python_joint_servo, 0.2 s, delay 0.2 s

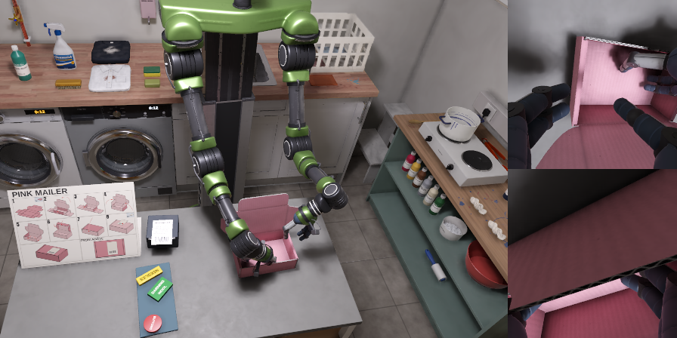R joints -10 35 47 43 -80 124, 593 -33 22, -38 10 -92, -38 -92 6, 60, tips 0 -39 145, 12 39 147, -12 38 146. L joints 0 22 86 55 -100 105, 592 101 134, 0 -24 -97, 2 -97 24, 47, tips 0 32 145, 12 -32 147, -12 -32 147. Torso joints 709. Base. Camera 1363 -410 1354, -66 27 -70, 28 95 9
right.servo_j([-0.173, 0.609, 0.826, 0.743, -1.400, 2.168])
right.gripper.move(0.060)
right.move_thumb(0.000, -0.039, 0.145)
right.move_index(0.012, 0.039, 0.147)
right.move_middle(-0.012, 0.038, 0.146)
left.servo_j([0.003, 0.378, 1.498, 0.962, -1.741, 1.832])
left.gripper.move(0.047)
left.move_thumb(0.000, 0.032, 0.145)
left.move_index(0.012, -0.032, 0.147)
left.move_middle(-0.012, -0.032, 0.147)
torso.move(0.709)
base.move(0.000, 0.000, 0.000)

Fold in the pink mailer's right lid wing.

right.servo_j([-0.165, 0.610, 0.786, 0.765, -1.381, 2.124])
right.gripper.move(0.061)
right.move_thumb(0.000, -0.040, 0.146)
right.move_index(0.012, 0.040, 0.149)
right.move_middle(-0.012, 0.038, 0.147)
left.servo_j([0.234, 0.414, 1.393, 1.289, -1.829, 1.773])
left.gripper.move(0.046)
left.move_index(0.012, -0.031, 0.146)
left.move_middle(-0.012, -0.031, 0.147)
torso.move(0.708)
